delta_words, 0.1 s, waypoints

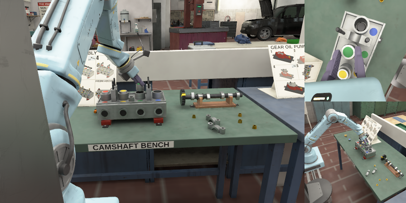R -52 236 881, 52 79 33, 54 0 -84, 32. Base. Camera 395, -1 34 94, 100 2 0

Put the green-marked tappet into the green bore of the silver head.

R left 2 down 4 tipaway 0 close 10 B500500500
